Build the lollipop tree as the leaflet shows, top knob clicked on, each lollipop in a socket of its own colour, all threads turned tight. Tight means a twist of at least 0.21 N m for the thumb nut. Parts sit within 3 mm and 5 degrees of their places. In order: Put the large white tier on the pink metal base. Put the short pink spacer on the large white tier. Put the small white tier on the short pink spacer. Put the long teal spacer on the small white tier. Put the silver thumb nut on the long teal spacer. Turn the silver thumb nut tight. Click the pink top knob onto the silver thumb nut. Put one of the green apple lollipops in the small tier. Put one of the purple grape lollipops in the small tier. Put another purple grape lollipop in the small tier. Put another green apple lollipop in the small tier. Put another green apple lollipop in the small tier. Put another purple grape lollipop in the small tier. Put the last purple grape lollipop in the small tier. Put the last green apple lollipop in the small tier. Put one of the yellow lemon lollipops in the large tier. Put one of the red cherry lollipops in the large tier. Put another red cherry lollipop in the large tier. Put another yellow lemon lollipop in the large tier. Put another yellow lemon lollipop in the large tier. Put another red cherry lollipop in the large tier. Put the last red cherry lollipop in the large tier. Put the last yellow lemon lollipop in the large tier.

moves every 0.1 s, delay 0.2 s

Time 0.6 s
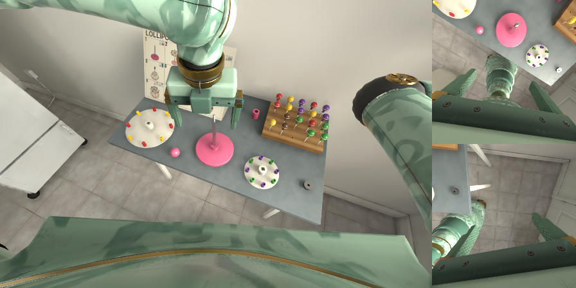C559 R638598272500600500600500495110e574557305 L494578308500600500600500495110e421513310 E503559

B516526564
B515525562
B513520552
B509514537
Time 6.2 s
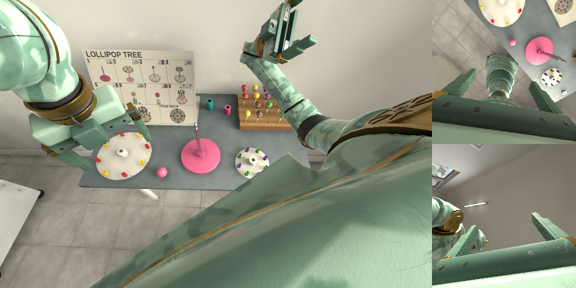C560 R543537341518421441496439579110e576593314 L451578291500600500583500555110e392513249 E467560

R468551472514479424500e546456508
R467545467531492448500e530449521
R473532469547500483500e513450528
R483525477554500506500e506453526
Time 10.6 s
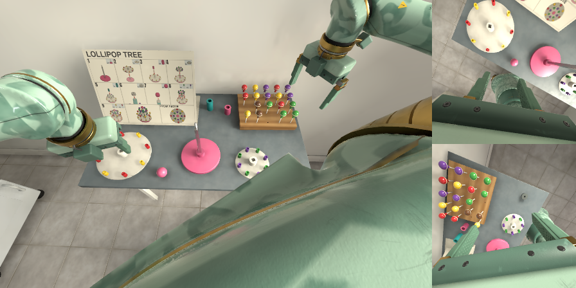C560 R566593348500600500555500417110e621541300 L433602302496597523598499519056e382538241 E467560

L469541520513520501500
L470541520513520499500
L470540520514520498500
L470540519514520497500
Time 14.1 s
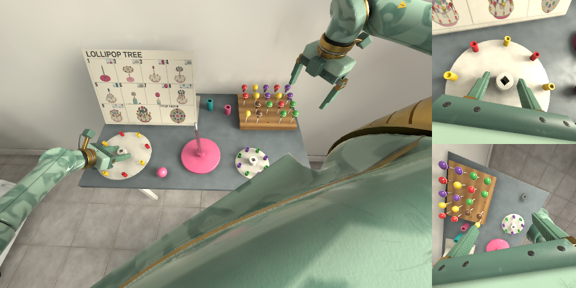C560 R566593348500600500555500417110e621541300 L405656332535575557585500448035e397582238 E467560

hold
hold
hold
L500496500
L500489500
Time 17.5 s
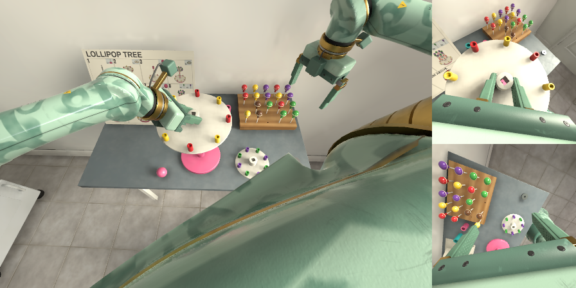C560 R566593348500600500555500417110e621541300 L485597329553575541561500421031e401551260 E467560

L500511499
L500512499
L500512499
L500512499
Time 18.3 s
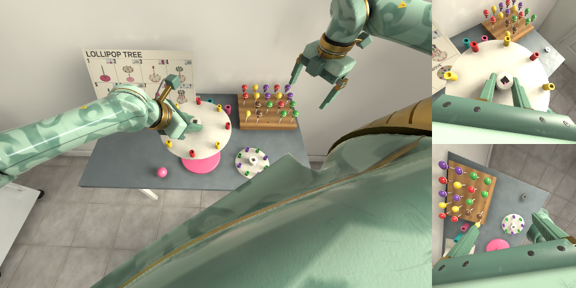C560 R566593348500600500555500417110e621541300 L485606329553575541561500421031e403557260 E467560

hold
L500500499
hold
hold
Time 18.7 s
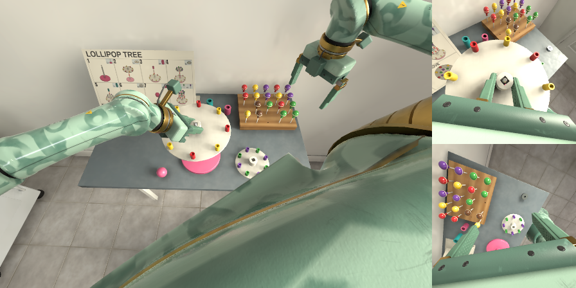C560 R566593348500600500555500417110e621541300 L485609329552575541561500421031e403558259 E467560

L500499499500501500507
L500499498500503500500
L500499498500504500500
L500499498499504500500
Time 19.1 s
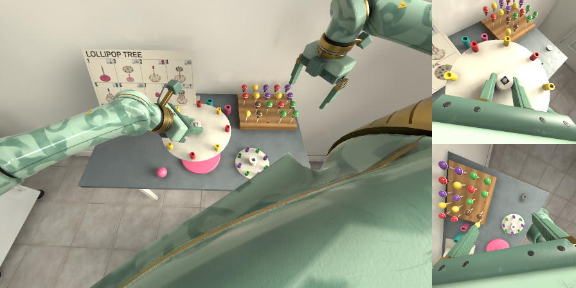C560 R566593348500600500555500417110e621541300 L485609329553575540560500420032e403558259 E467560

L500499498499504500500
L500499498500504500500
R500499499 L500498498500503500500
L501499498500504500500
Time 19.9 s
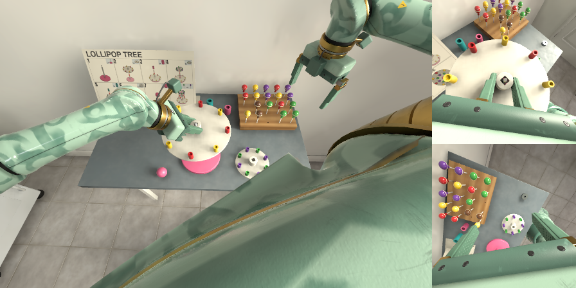C560 R566593348500600500555500417110e621541300 L485609329557575534551500414032e404559260 E467560

L501499498500503500500
L501499498500502500500
L501499498500502500500
hold
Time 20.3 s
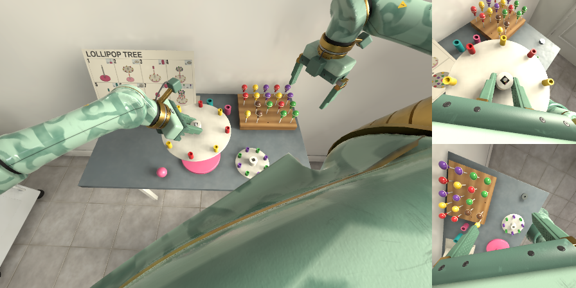C560 R566593348500600500555500417110e621541300 L485609329558575532548500412031e404559260 E467560

L501499499500502500500
hold
hold
L501505498500500499490
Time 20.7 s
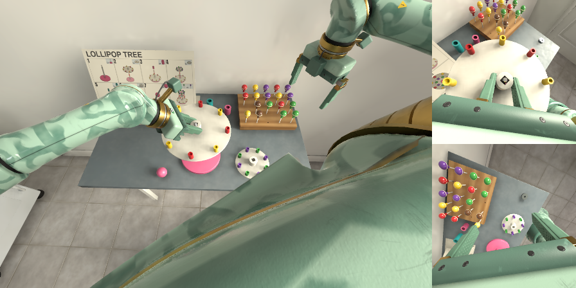C560 R566593348500600500555500417110e621541300 L485609329559575531546500411031e404559260 E467560

L501512498
L500523498499499500500
L500530498499498500500
L500534498499497500500
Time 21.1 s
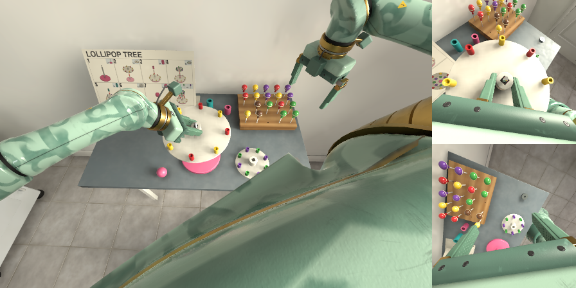C560 R566593348500600500555500417110e621541300 L485614329559575531547500412031e405562259 E467560

L500535498500497500500e508517497
L500535498500497500500
L500536498500497501500
L500535499500497501500
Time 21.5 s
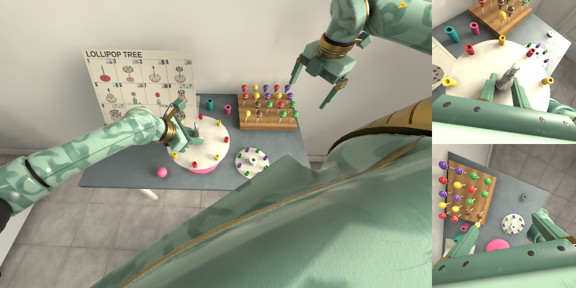C560 R566593348500600500555500417110e621541300 L485629329557575534551500414031e408570258 E467560

L500533499499498500500
L500525499
L499517499500499500500
L499509499
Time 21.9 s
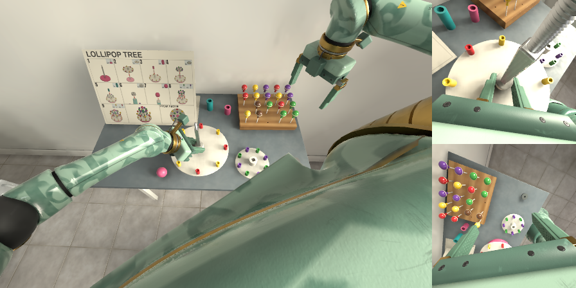C560 R566593348500600500555500417110e621541300 L485642330556575535553499415031e413578256 E467560

L499505500
hold
hold
hold
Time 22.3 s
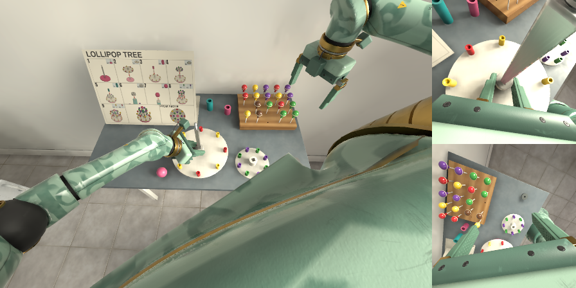C560 R566593348500600500555500417110e621541300 L485645330556575535554500416031e414579255 E467560

L499499499500498500507
L499499499500497500500
L499499500500497500500
L499499500500497500500
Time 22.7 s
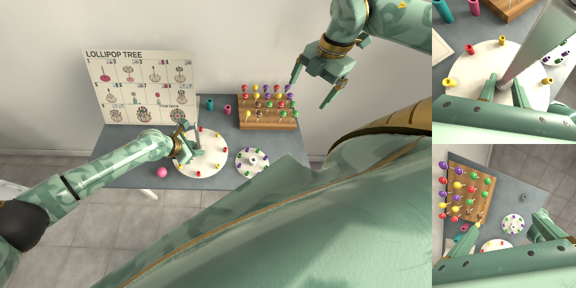C560 R566593348500600500555500417110e621541300 L485645330555575537556500417031e414579255 E467560

L499499500500496500500
L499499500500496500500
L499499499500496500500
L499499499500496500500
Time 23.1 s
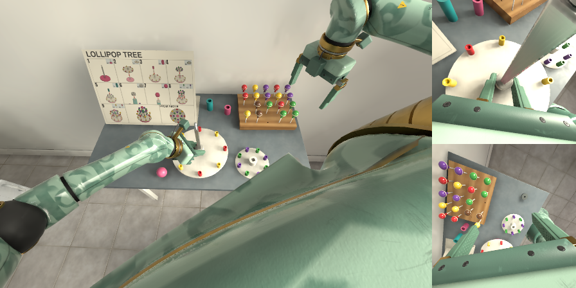C560 R566593348500600500555500417110e621541300 L485645330553575539560500420031e414580255 E467560

L499499499500496500500
L499499500500496500500
hold
hold
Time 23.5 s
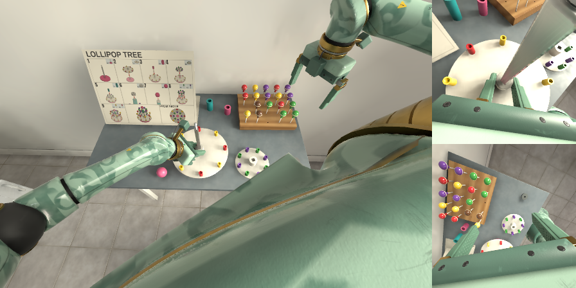C560 R566593348500600500555500417110e621541300 L485645330551575542564500423031e413580254 E467560

L500500500500500500500
hold
hold
hold
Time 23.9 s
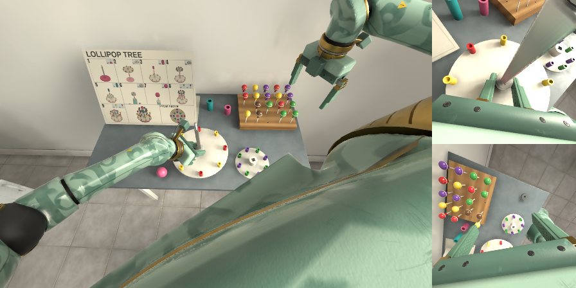C560 R566593348500600500555500417110e621541300 L485645330551575542564500423031e413580254 E467560

hold
L500500500500505500490
L500500500500509500500
L500499500500507500500
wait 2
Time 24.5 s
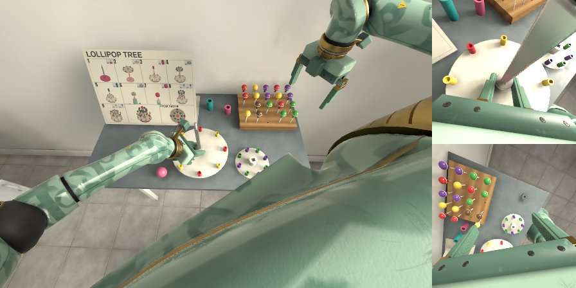C560 R566593348500600500555500417110e621541300 L485646330554575538557500418031e414579255 E467560

hold
hold
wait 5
R493506503501499498460 L501500500500500500517
R485513508503498496460 L500499499
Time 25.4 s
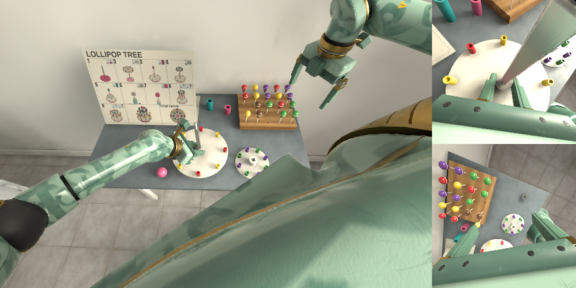C560 R566593348500600500555500417110e621541300 L485646330554575537557500418031e414579256 E467560

R474524515505498492462 L498497498
R466531521507497489500 L495493496
R460535524509496488500 L488484492
R459536524510496489500 L480476487499500501500
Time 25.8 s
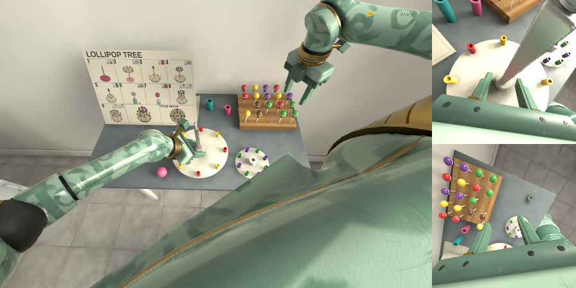C560 R556602354510599506558499418054e612538314 L484644329554575537557500418048e412578255 E467560

R458536523510495489500 L468474480497500504500
R458535523510495489500 L458476476495500507500
R458535524510495489500e433509537 L452478474493500509500
R458535524510496490500 L450479473492501511500
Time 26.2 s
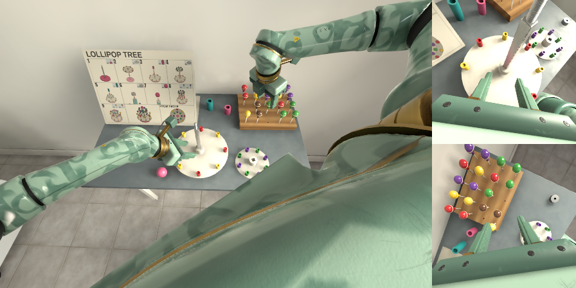C560 R538618364526595520563499422054e589538335 L472634322550579535557500418048e399570250 E467560

R457534524510496490500 L449479472492501511500e471463485
R458534523510495490500 L450479472492500511500
R458534524511495490500 L449479472491500511500
R460532522510495491500 L449479472491500511500
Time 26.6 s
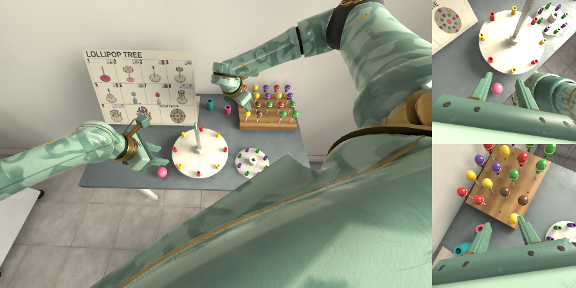C560 R520633373539586533567499426054e559546344 L451625310536589526557501418048e386556243 E467560

R467524517508496494500 L449479471491501511500
R477516511506497496500 L448478471491501512500
R490507506 L449478471491500512500
L450478472492500511500
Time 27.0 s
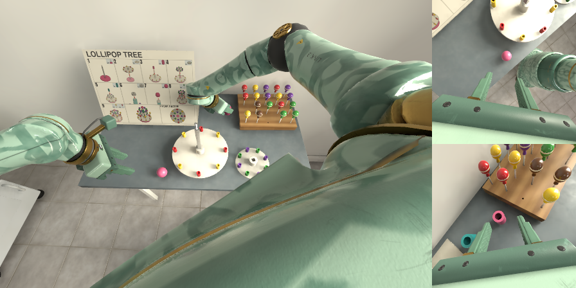C560 R507644381545577544570500429054e537557341 L429617299521596515557501418048e378543233 E467560

L450478473492500511500
R500499500 L451479473491500511500
L462484478493500509500
L474489485495500506500
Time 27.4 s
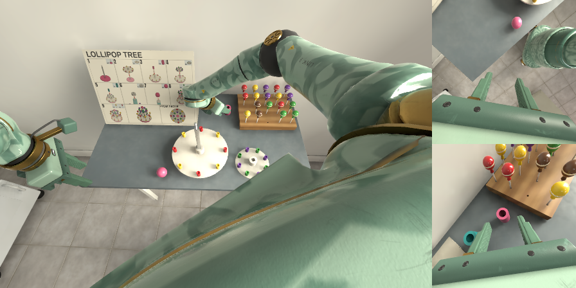C560 R506645381545577545571500429054e536558341 L408608288506600505557501418048e374534222 E467560

L487494493
hold
L499500499
hold
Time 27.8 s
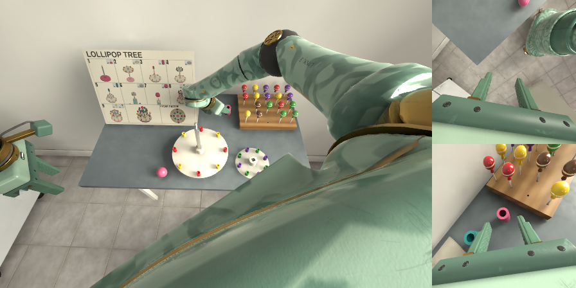C560 R506645381545577545571500429054e536558341 L401605284501600501557500418048e373531219 E467560

hold
hold
R501500500
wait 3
R503503501
R505506503500500499500
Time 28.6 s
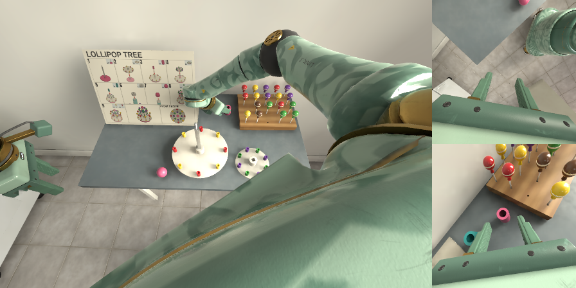C560 R506645381545577545571500429054e536558341 L401605284501600501557500418048e373531219 E467560

R507511506
R509516508
R511517510
R510516509
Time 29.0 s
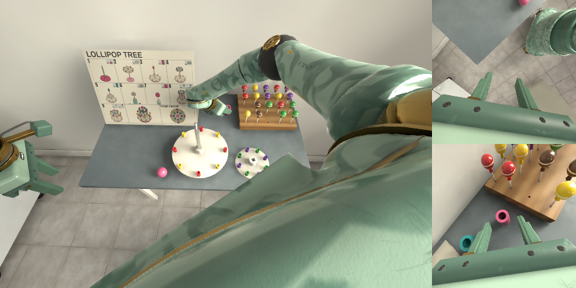C560 R509650384546576545570500429054e536561340 L401605284501600501557500418048e373531219 E467560

R508513507
R505509504
R503504502
hold
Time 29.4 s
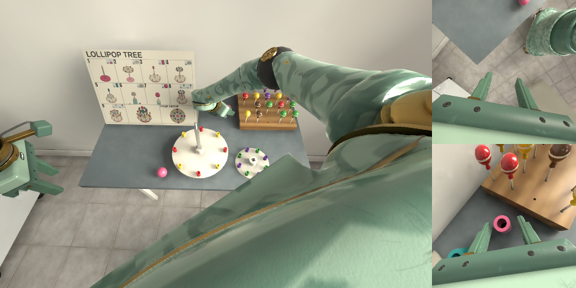C560 R512656387546577545570500429054e536566338 L401605284501600501557500418048e373531219 E467560

hold
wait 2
R500500500500500500460
R500500500500500500460
R500500499500500500460
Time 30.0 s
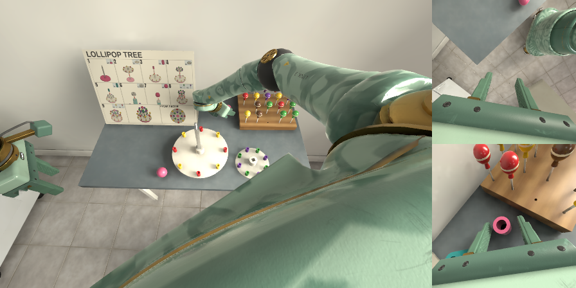C560 R512656387546577545570500429054e536566338 L401605284501600501557500418048e373531219 E467560

R500499499500500500490
R500499500500500500490
R500499500500500500490
hold
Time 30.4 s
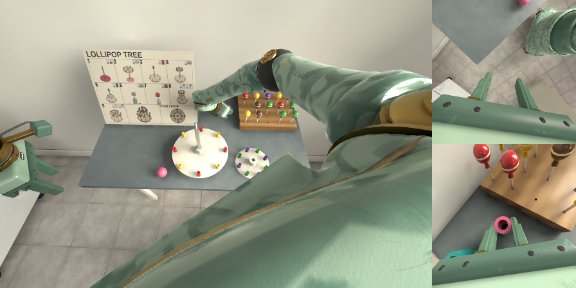C560 R512656387546577545570500429028e536566338 L401605284501600501557500418048e373531219 E467560

R500492499
R500483498
R499468495
R497456491
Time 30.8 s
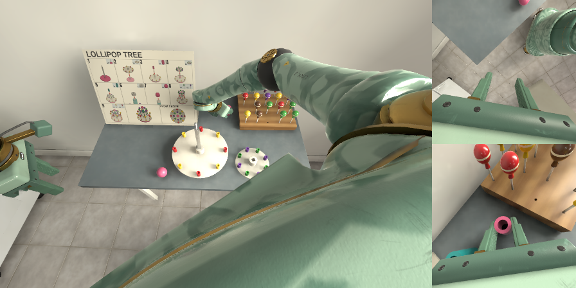C560 R512654387546577545571500429028e537563339 L401605284501600501557500418048e373531219 E467560

R494448486
R492444483
R492444482e508462506
R492444482e507465504
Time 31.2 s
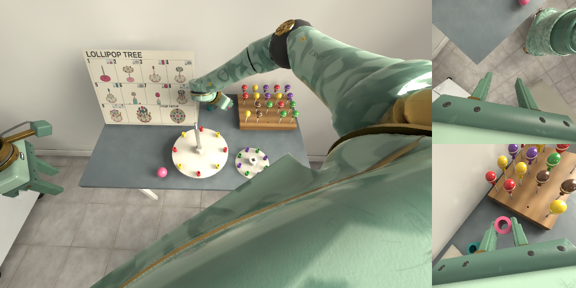C560 R510635383545577546571501430028e542547344 L401605284501600501557500418048e373531219 E467560

R491443482e504463502
R491444481 Le501495502
R488446476
R485453469
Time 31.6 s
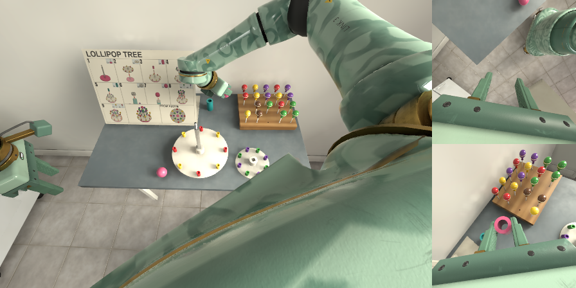C560 R507611375545576546571500430028e545531345 L401604283501600500557500418048e373530219 E467560

R480468460 L501500499
R475481453
R473493449
R473501446
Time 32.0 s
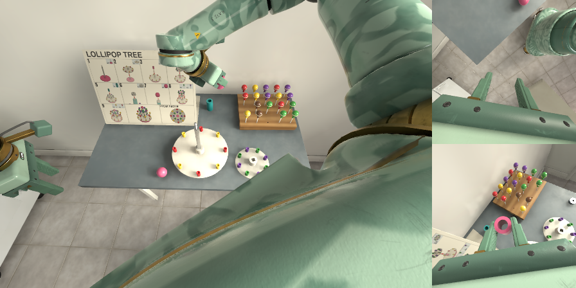C560 R500594361545576546571500430028e538521343 L401605284501600501557500418048e373530219 E467560

R473505445e460511491
R474507449e461511489
R479507460e465504487
R486505472
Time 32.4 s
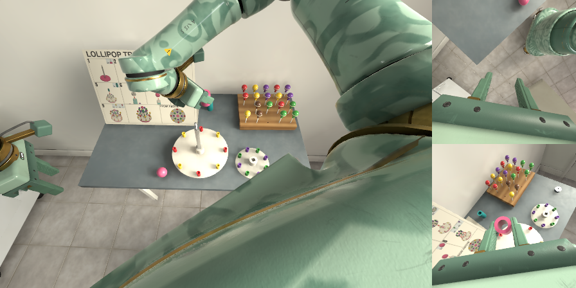C560 R489594339546576546571500430028e522523339 L401605284501600501557500418048e373530219 E467560

R493503485
hold
hold
hold
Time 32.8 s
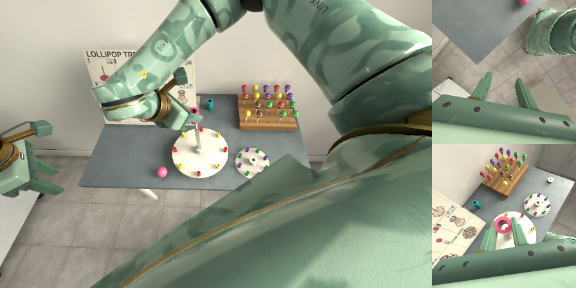C560 R484596329546576546571499430028e515523336 L401605284501600501557500418048e373530219 E467560

R500501500
R500502500
R501505500501500499500
R501507500
